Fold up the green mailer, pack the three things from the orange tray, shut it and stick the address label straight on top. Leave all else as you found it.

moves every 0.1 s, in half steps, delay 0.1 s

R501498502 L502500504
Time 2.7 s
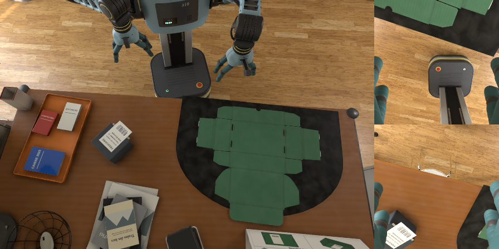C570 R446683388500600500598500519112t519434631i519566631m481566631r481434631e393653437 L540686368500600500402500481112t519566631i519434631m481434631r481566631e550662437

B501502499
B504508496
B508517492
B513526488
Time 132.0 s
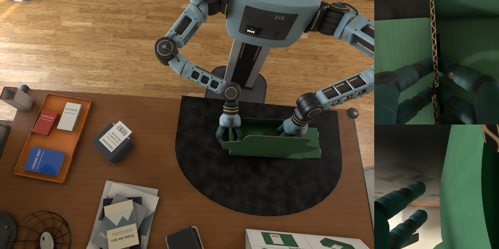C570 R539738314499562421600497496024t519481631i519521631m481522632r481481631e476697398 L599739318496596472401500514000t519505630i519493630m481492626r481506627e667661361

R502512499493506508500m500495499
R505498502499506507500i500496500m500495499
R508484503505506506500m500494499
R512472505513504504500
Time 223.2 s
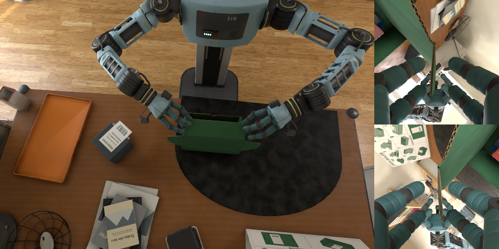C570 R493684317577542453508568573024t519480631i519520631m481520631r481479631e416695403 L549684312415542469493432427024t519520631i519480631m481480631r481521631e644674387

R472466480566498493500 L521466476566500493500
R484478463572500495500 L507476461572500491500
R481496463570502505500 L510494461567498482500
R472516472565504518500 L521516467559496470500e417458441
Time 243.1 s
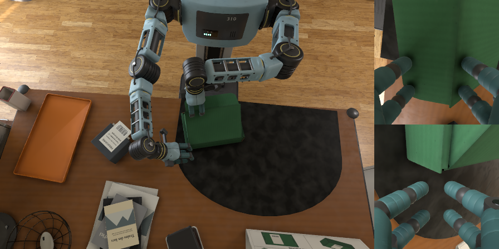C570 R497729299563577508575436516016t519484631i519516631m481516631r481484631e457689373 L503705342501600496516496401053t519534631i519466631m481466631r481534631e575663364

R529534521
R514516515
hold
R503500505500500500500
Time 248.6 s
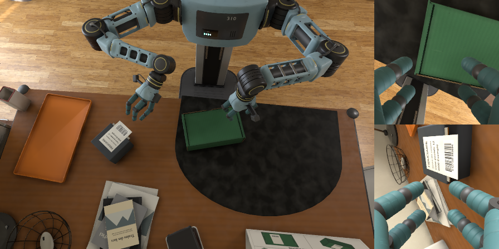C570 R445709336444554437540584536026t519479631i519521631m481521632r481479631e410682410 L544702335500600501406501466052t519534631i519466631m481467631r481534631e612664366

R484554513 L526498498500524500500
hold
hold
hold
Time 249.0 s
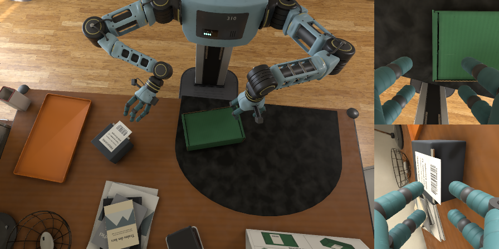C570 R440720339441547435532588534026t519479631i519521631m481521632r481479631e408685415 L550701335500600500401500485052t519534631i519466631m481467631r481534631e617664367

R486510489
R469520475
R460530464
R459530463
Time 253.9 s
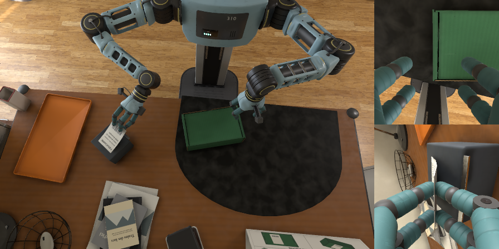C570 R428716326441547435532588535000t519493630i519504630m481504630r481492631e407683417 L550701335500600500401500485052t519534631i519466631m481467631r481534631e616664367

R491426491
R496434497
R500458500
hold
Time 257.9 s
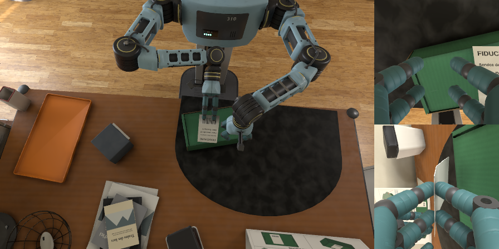C570 R516706332492547412504588547000t519493630i519504630m481504630r481492630e445670377 L539706314501600500400501508027t519522632i519478631m481478631r481522631e597665362

hold
B499496505
B497484518
B495468536
B494454551
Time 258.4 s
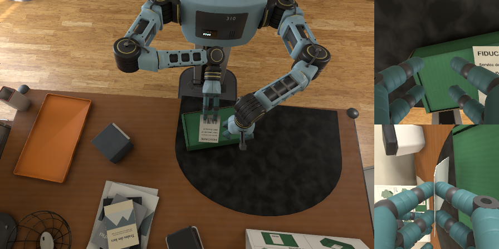C570 R518707332495547412502588547000t519493630i519504630m481504630r481492630e445670376 L541706315500600500400500505027t519522632i519478631m481478631r481522631e597665364

B494447558
B494448557
B494457549
B496471533
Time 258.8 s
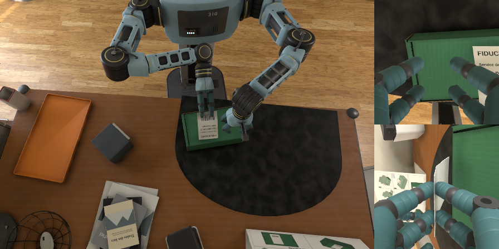C570 R514706335509547412496588546000t519493630i519504630m481504630r481492630e437670367 L540706322501600500401501489027t519522632i519478631m481478631r481522631e589665379

B498488514
hold
hold
hold
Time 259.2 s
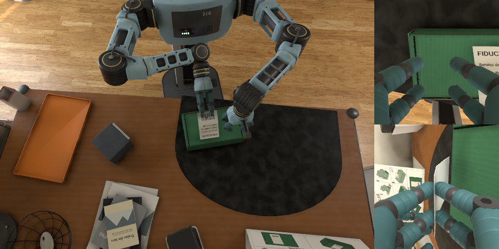C570 R515706336513547413493588546000t519493630i519504630m481504630r481492630e435670363 L541706324500600500401500485027t519522632i519478631m481478631r481522631e586666384

hold
hold
hold
R501498502
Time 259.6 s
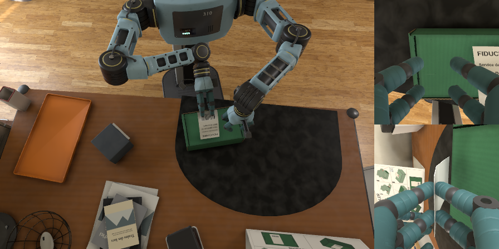C570 R515706336513547413494588546000t519493630i519504630m481504630r481492630e435670363 L541706324501600500401501485027t519522632i519478631m481478631r481522631e586665384

hold
hold
R499500503 L496500502
R502510504 L487508502
R504520504e511496499 L474516502
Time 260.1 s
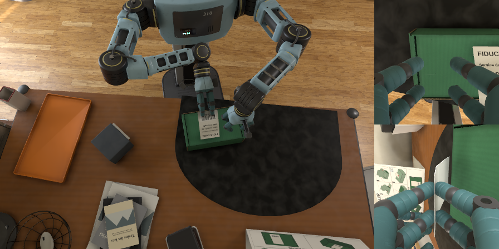C570 R515706336513547413494588546000t519493630i519504630m481504630r481492630e435670363 L541706324501600500401501485027t519522632i519478631m481478631r481522631e586665384

R504524504e513490500 L460522500
R503524505e509488500 L451522500
R499522507e502496499 L447522498
R497522508503500501500 L445520498
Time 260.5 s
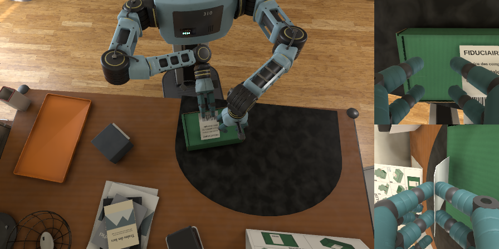C570 R516709336513547412494588546000t519493630i519504630m481504630r481492630e437669363 L537709324501600500401501485027t519522632i519478631m481478631r481522631e583667383

R498524510505498502500 L445520498
R498528510510500502500 L447520498
R500532509517500503500 L450524498
R500532509521500503500 L454530498
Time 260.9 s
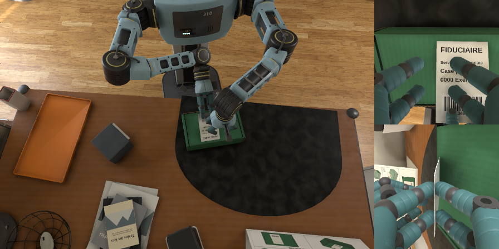C570 R515714337513548413493588548000t519493630i519504630m481504630r481492630e437670363 L527712323501600500401501485027t519522632i519478631m481478631r481522631e575668381

R499532507525500505500 L463538498
R499530507527500504500 L473544500
R500522504 L485542501
L494538501
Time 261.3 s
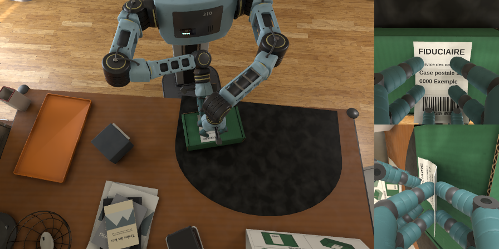C570 R515720338511561421491579560000t519493630i519505630m481504630r481492630e437672363 L519719322501600500401501485027t519522632i519478631m481478631r481522631e570671379

L499532503
L501528502
L502520504
hold
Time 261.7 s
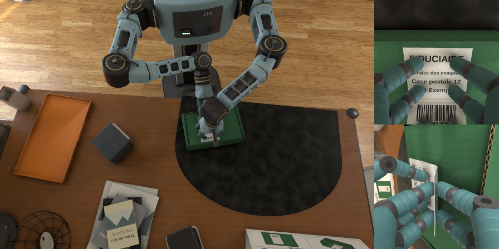C570 R515722339511564424491577563000t519493630i519505631m481505631r481493630e436673363 L518724322500600500401500485027t519522631i519478631m481478631r481522631e569673379

hold
R500500500
Lt499501500
hold
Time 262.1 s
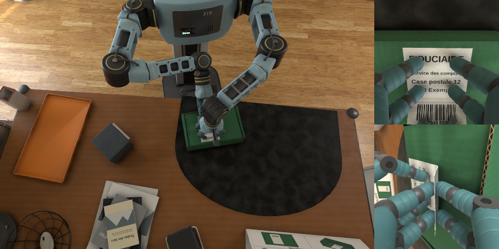C570 R515723339511564424491577563000t519493630i519505631m481505631r481493630e436673363 L518724322500600499401500485027t519521631i519478631m481478631r481521631e570674379

hold
R500500500 L501516502503500501500i500499501r500501501
hold
hold
Lt500501501m500499501
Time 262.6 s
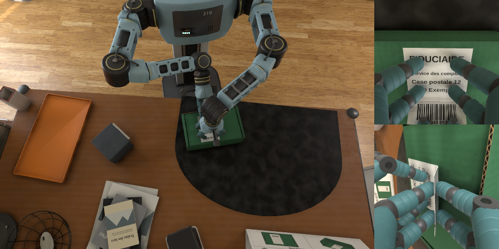C570 R515723339511564424491577563000t519493630i519505631m481505631r481493630e436673363 L518724322500600499401500485027t518522631i519479631m481478631r481522631e570674379

Rt500507497i500491496m500491496r500512494
Rt500503499i500496498m500496498r500505497
Rt500499500i500501500m500501500r500499500 Li500498501
Rt500496500i500504500m500504500r500496500 Lr500502500
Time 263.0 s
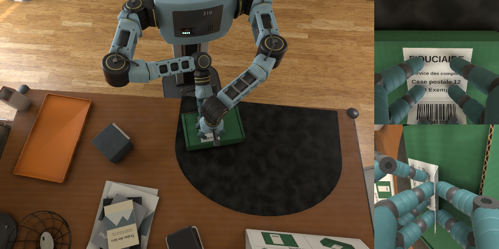C570 R515723339511564424491577563000t519493630i519506631m481505631r481493630e436673363 L518724322500600499401500485027t518522631i519478631m481478631r481521631e570674379

Rt500495500i500505500m500506500r500494500 Lt500502501
Rt500494500i500508500m500509500r500494500
Rt500497500i500506500m500509500
hold
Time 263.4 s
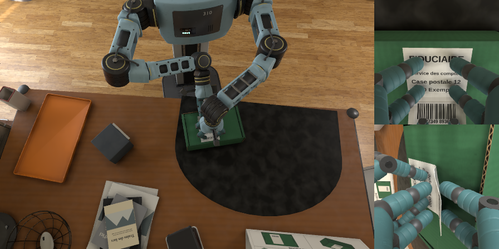C570 R515723339511564424491577563007t519488630i519511631m481511631r481488630e436673363 L518724322500600498401500485027t519521631i519478631m481478631r481523631e570674379

Rt500500501r500499501
Rr500500501 Li500498502
Rm500500499
R499498503500490500500m500499500 Lt500503502r500500501
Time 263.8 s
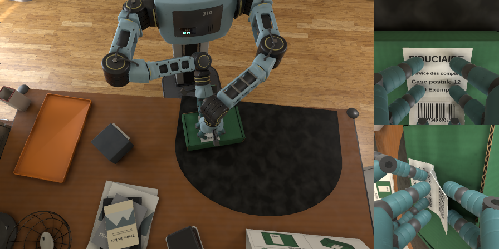C570 R515723339511564424491577563012t519486631i519514631m481517631r481486631e436673363 L518724322500600498401500485027t519522631i519478631m481478631r481523631e570674379

R497496508503476501500 Lr500499500
R497494515503464501500m500498500
R495494521500460500500 Lt500503501m500499500
R493494530500468500500m500497498
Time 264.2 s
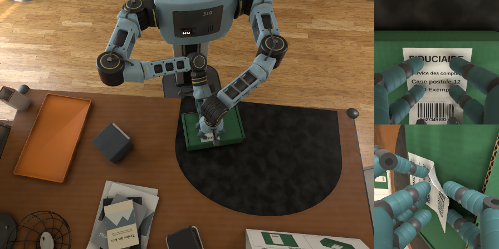C570 R515723339521564426482576562012t519486631i519515631m481516632r481486631e432673363 L518724322500600498401500485027t518521631i519478631m481478631r481522631e570674379

R494494541500480500500 L503518501
R496494549 Lt500504501
R497496551i500499500m500497498 Li500497501
R496496545m500496497 Lt501504501m500501500
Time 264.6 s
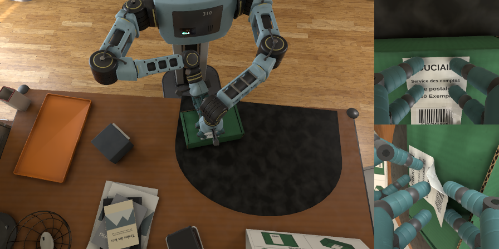C570 R514722344528564428476577559012t519486631i519515631m481516632r481486631e426673365 L518724323500600498401500485027t518522631i519479631m481477631r481522631e570674379

R497496530m500498498
Rm500501500
Li500496502
Rm500501501 Li500495502
hold
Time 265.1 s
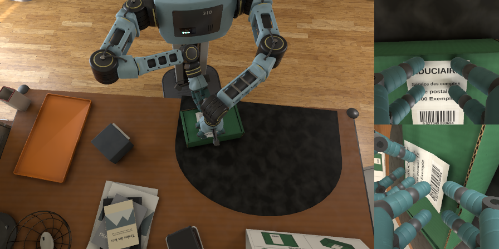C570 R513722349529564429475577559012t519486631i519514631m481513630r481486631e426673365 L518724323500600498401500485027t518522631i519479631m481478631r481522631e570674379

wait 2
R502502495 Li500494502
Lt501502501
Lm500499500
Li500493502
Lm500500499
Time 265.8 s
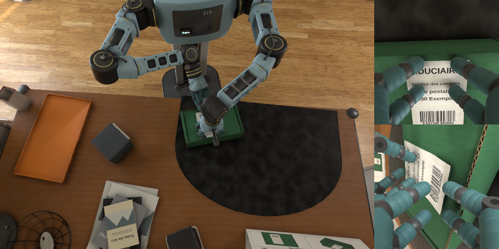C570 R514722348529564429475577559012t519486631i519514631m481514631r481486631e426673365 L518724323500600498401500486027t518522631i519479631m481478631r481522631e570674379

hold
R497498504502504499500e500490500 L503514501
R484486513507516501500 L501498506504494500500i500493502
R471472522513530504500 L499482516504492500500m500500501
R457462526517536507500 L495478534503492501500t501503501
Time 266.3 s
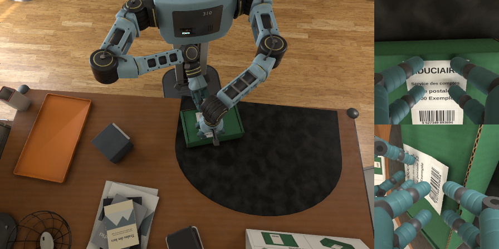C570 R512721349526566429478575562012t519486631i519514631m481514631r481486631e426672365 L518724323500600499401500484029t519523631i519477632m481478630r481522631e570674379

R445456524520536508500 L491478554t500500499i500498500
R426452508524526508500 L489486566500498500500t499498499i500504499
R407450489531514509500 L488496569
R393450474536504509500 L487510563i500504499
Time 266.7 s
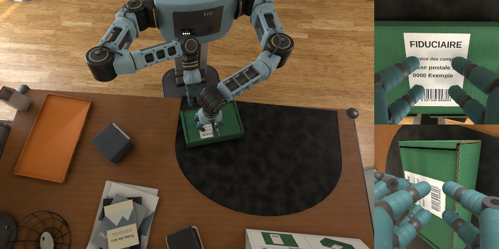C570 R502714352510575435488566574012t519486631i519514631m481514631r481486631e425669366 L516721331500600499402500482032t519523631i519475632m481478631r481522631e575672380

R396454472535500507500 L490522555
R428468482525500505500 L494528537
L498528519
hold
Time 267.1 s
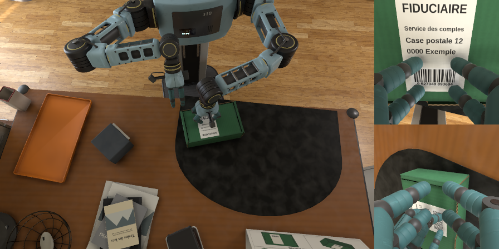C570 R486707348507586450486551585012t519486631i519514631m481514631r481486631e407668375 L514725339500600499402500481029t518522631i519477631m481478631r481522631e579673381

hold
hold
hold
R500500500 L502512504495500498500
L502512504486500498500i500501501
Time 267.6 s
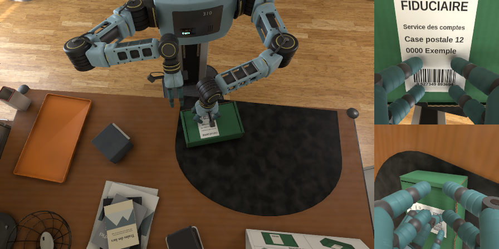C570 R485707348506587450486550585012t519486631i519514631m481514631r481486631e406668376 L514725339500600499402500481029t518523631i519477631m481478631r481522631e579673381

L502512504478500496500
L502512504478500496500i500501500
L503512501483500497500
hold
